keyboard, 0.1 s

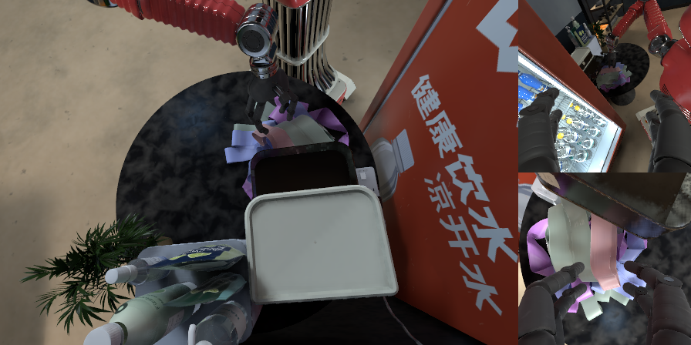R -38 636 318, 6 94 -32, -85 -12 -52, 57, tips 18 -36 146, 18 36 147, -18 36 147, -18 -36 146. L 399 218 703, -56 57 -60, -49 36 79, 126, tips 18 74 147, 18 -74 147, -18 -74 147, -18 74 147. Camera 1557, -12 96 26, 99 12 0

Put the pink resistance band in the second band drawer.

R> d1 f10 s3 e1
